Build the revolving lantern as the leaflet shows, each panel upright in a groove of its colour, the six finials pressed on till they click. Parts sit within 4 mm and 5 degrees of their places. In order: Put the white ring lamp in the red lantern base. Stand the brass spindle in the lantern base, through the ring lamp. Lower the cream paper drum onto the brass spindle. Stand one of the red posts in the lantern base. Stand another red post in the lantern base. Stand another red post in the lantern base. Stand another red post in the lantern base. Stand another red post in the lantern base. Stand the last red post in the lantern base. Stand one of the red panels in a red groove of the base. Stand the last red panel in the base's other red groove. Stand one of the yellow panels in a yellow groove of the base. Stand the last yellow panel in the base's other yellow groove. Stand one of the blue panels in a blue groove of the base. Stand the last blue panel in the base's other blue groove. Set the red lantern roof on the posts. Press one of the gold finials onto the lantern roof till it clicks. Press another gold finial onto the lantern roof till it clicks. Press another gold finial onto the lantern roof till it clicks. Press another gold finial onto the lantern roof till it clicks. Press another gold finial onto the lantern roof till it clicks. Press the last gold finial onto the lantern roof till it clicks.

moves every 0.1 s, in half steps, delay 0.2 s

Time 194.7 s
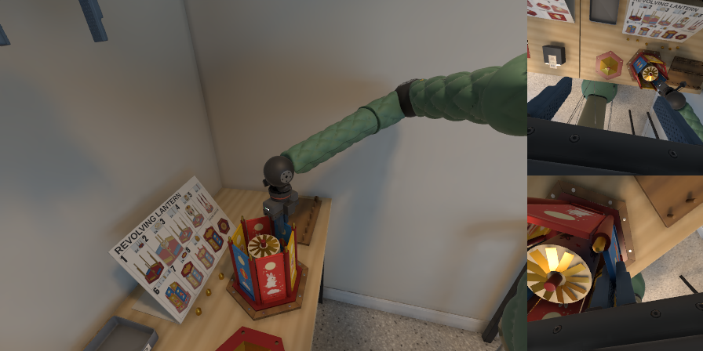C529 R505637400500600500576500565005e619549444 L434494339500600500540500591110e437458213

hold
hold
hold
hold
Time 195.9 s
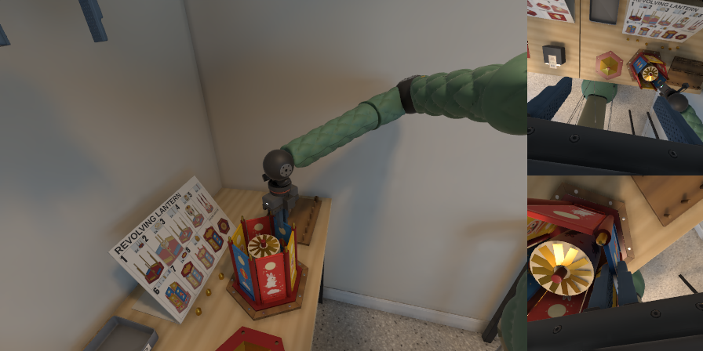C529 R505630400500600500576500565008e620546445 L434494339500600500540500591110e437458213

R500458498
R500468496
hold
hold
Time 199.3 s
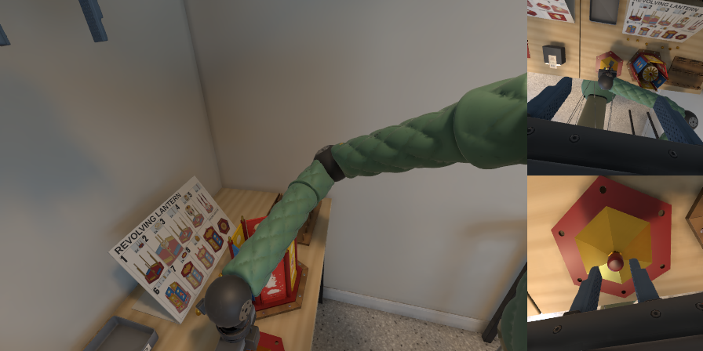C529 R474659319500600500529500596038e550588418 L434494339500600500540500592110e437457213

R502534498
R502520498
hold
hold
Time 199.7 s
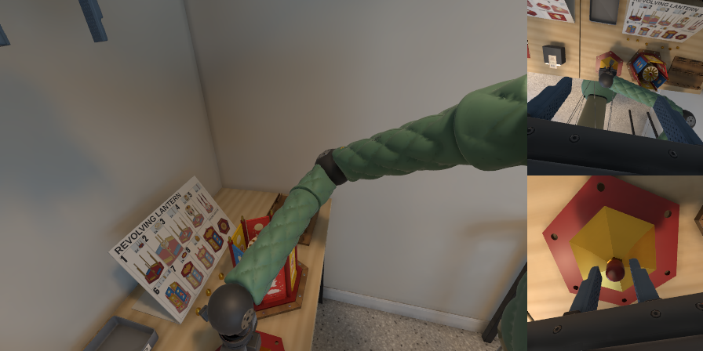C529 R474667319500600500529500596038e552591416 L434494339500600500540500591110e437457213

hold
R500498498500500500474
hold
hold
hold
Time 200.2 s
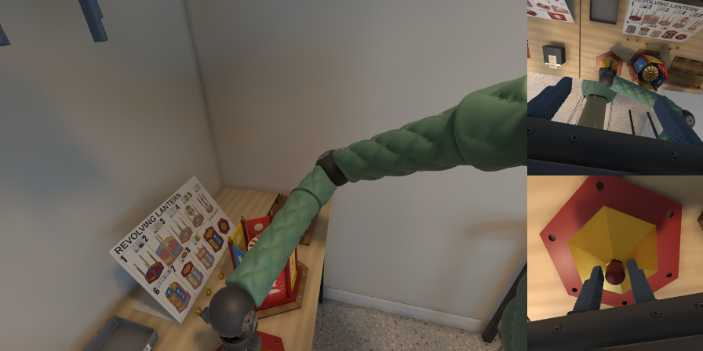C529 R474667319500600500529500596023e552591416 L434494339500600500540500591110e437457213

R502482498
R502454498e490480507
R502420498e485466513
R500394498e483458517
R502382496e481456517
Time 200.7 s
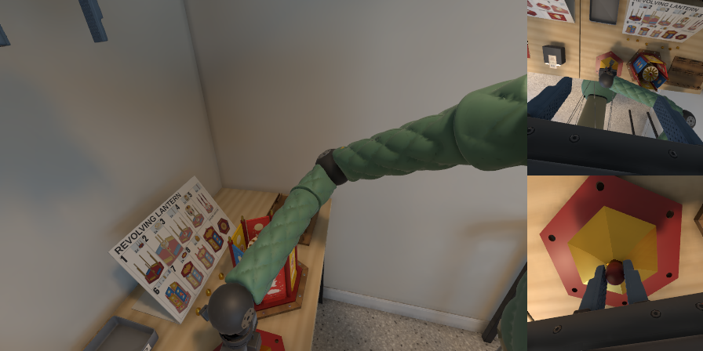C529 R474662320500600500529500596023e551587418 L434494339500600500540500591110e437457213

R500374496e477452517
R502376500500498500500e481450517
R503378510500494500500e487446519
R507384522500490500500e499442526
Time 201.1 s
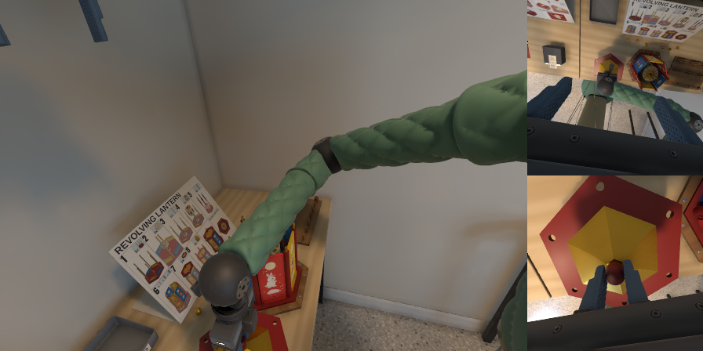C529 R475638319500600500529500596023e547578422 L434494339500600500540500592110e437457213

R510388537500488500500e510438531
R513396553500486500500e526436537
R516408571500484500500
R522424587500482500500
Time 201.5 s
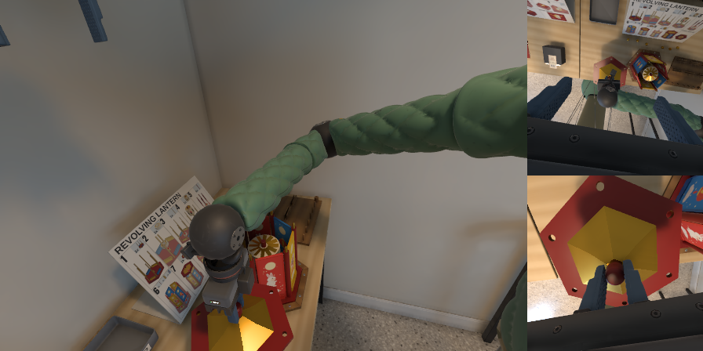C529 R476615326500600500522500597023e550565429 L434494339500600500540500591110e437457213

R523442597502480500500
R525462603502478500500
R527476607500478500500
R526490611500480500500e599464531
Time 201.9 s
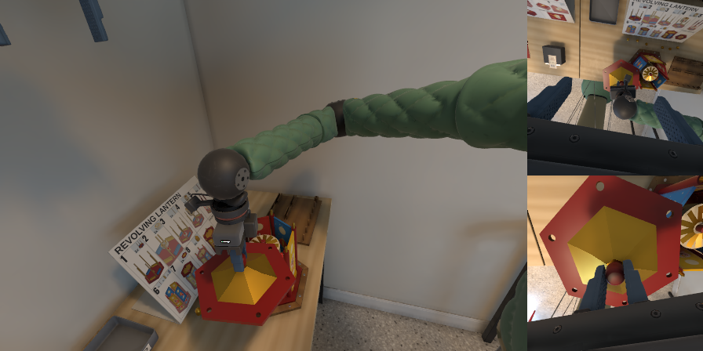C529 R480601344499600500509500600023e567554438 L434494339500600500540500591110e437457213

R526502613502478498500e597468527
R525514609502478500500e585476516
R525526609502476500500e583484512
R523532591500478500500e568490507
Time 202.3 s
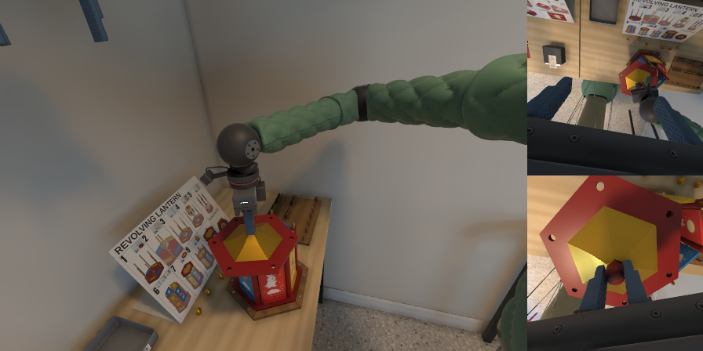C529 R485600368500600500493500600023e588547444 L434494339500600500540500592110e437457213

R517534565500480500500
R508524534502488500500
R503510512502494500500
hold
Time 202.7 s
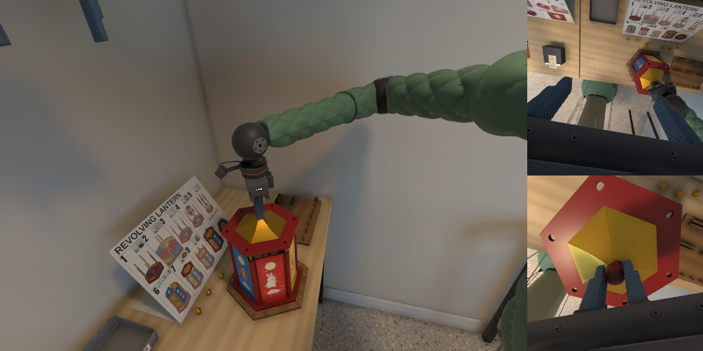C529 R489607384500600499479501598023e599545446 L434494339500600500540500592110e437458213

hold
hold
hold
hold
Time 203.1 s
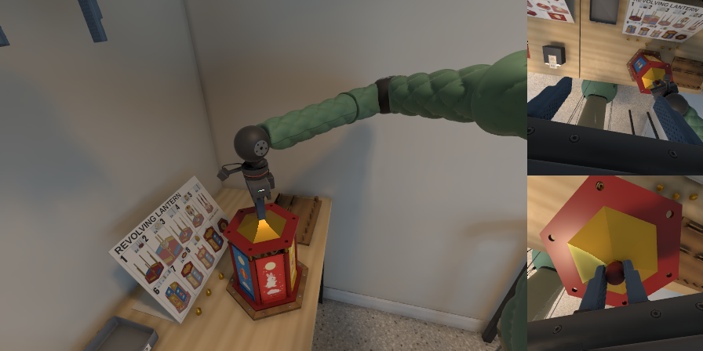C529 R489609386500600500477500597023e600545446 L434494339500600500540500592110e437458213

R500500496
R500506496
R500508494
R500508496
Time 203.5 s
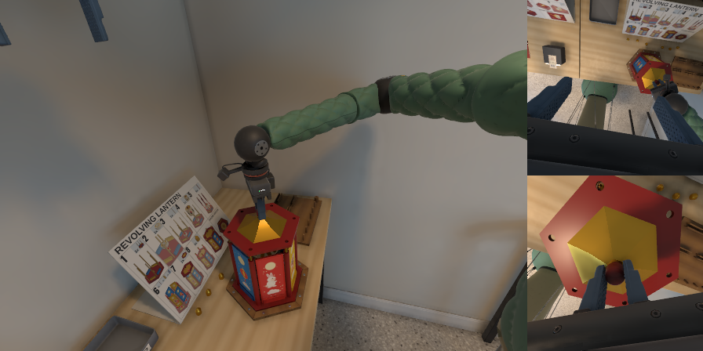C529 R489609386500600500477500597023e600546445 L434494339500600500540500591110e437458213

R500508496
R502508498
R502506496
R502506496
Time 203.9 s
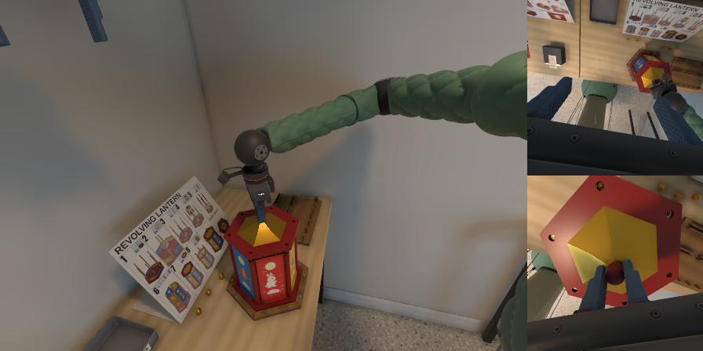C529 R489612386500600500477500597023e600546445 L434494339500600500540500592110e437458213

R502508496
R502508498
R502508498
R500506496
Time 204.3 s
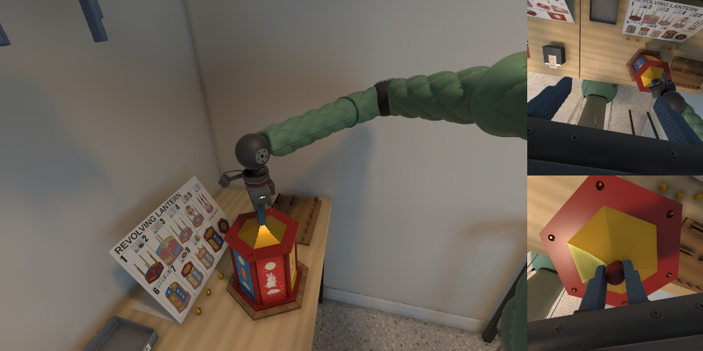C529 R489614386500600500477500597023e600547445 L434494339500600500540500591110e437458213

hold
hold
hold
Re490492501
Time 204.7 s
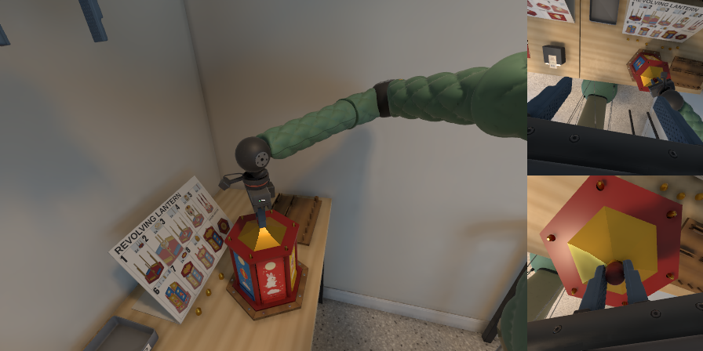C529 R489616386500600500477500597023e600548445 L434494339500600500540500591110e437458213

Re486480503
Re482474503
Re482474503
Re480468503
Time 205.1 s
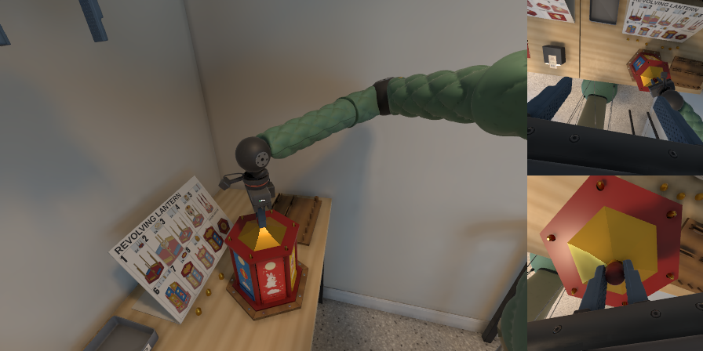C529 R489616386500600500477500597023e599544446 L434494339500600500540500591110e437458213

Re482470503
Re482470503
Re482468503
Re478470501
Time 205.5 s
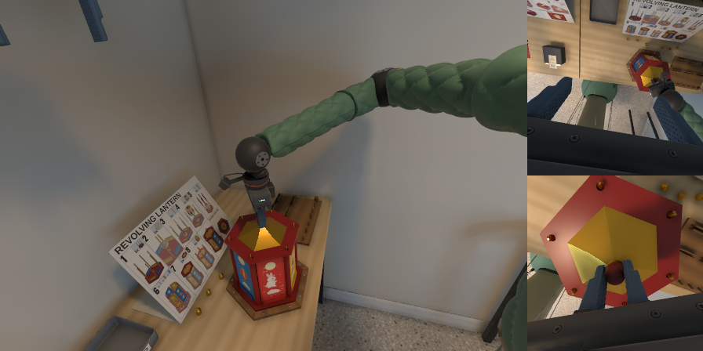C529 R489616386500600500477500597023e598539446 L434494339500600500540500591110e437457213

Re478468501
Re478468501
Re480468501
Re480468501
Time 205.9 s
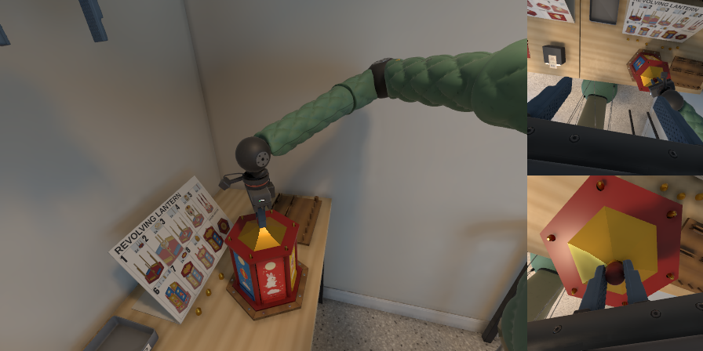C529 R489616386500600500477500597023e595530447 L434494339500600500540500591110e437457213

Re474466499
Re474468499
Re474466497 Le497504516
Re474466497
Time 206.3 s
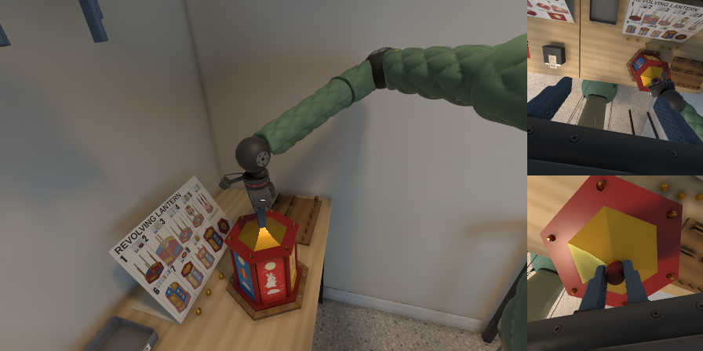C529 R489616386500600500477500597023e593522447 L434494339500600500540500592110e437457213

Re474464497
R502498498
hold
hold
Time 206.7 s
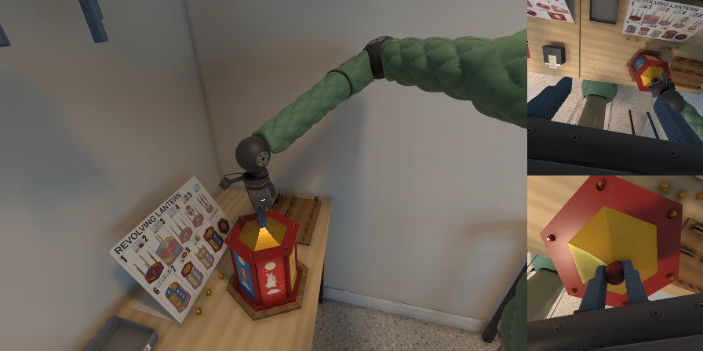C529 R489616386500600500477500597023e591516447 L434494339500600500540500592110e437457213

hold
R502496498
hold
hold
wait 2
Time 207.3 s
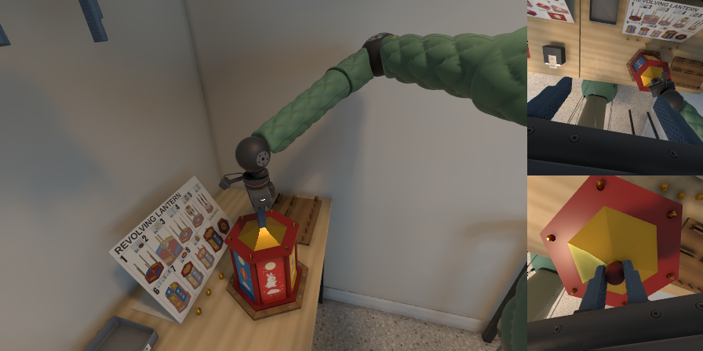C529 R489616386500600500477500597023e591516447 L434494339500600500540500591110e437457213

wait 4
R502496496500500500515
hold
hold
hold
R500486498
R500464498
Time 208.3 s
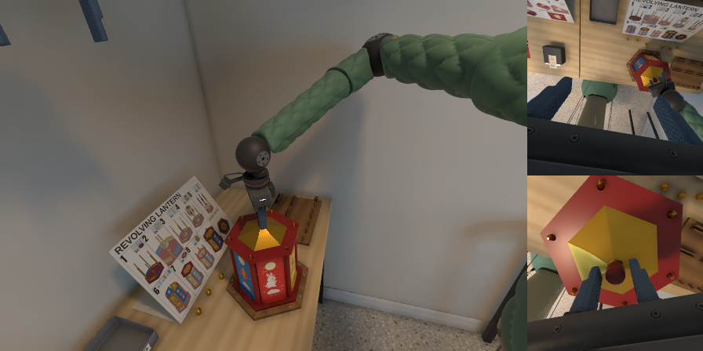C529 R489615386500600500477500597038e591516447 L434494339500600500540500591110e437457213

R502456496500502500500
R500464496500506500500
R498480496500510500500
R492488498502514500500
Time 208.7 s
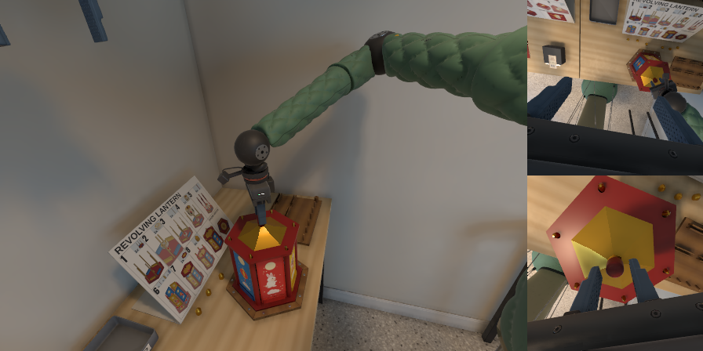C529 R489610386500600500478500597038e593514447 L434494339500600500540500591110e437457213

R484494499502518500500
R476494501500524500500e466494496
R466494502500532500500
R456492504500536500500
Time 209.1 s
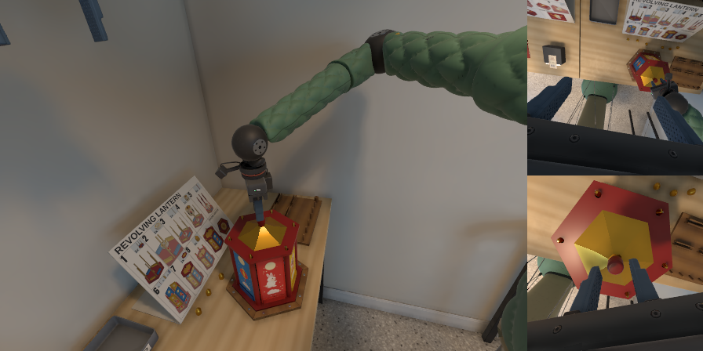C529 R486608386500600500489500599038e590513446 L434494339500600500540500592110e437457213

R450494504500538500500
R448496505500540500500
R446500505500540500500e438500489
R446506505500540500500e440502489
